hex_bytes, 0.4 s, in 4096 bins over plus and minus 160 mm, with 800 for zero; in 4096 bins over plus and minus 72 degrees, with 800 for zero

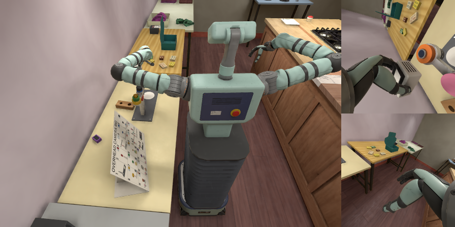R 545 596 1129, -40 91 -5, -13 0 99, 71, tips 13 -3 105, 17 81 105, 3 81 105. L -254 697 1201, -52 85 -2, 7 2 -100, 53, tips 14 -8 105, 18 -73 106, 3 -73 105. Base. Camera 1762, -1 70 71, 100 1 0

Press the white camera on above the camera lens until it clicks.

7F98017FF8008008001C2800800800800800800800800800A336AB6F284A8528CB88B800800800800800800800800800800800800
